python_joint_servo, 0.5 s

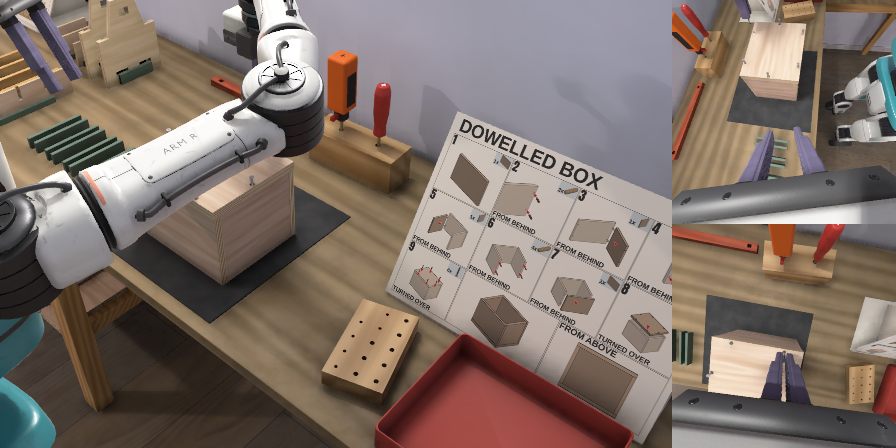R joints 98 23 -83 67 93 -102 52, 562 -150 214, 0 0 -100, -11 -99 0, 6. L joints 126 57 -119 106 125 -68 -42, 452 189 231, 7 -43 -90, -99 -14 -1, 37. Torso joints 407. Base. Camera -192 -743 812, 65 40 -65, 54 -84 1
right.servo_j([1.706, 0.400, -1.452, 1.175, 1.620, -1.776, 0.901])
right.gripper.move(0.006)
left.servo_j([2.204, 1.001, -2.071, 1.847, 2.189, -1.180, -0.742])
left.gripper.move(0.037)
torso.move(0.407)
base.move(0.000, 0.000, 0.000)

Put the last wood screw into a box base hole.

right.servo_j([1.677, 0.421, -1.480, 1.217, 1.615, -1.730, 0.918])
right.gripper.move(0.000)
left.servo_j([2.201, 1.002, -2.072, 1.849, 2.187, -1.176, -0.742])
torso.move(0.409)
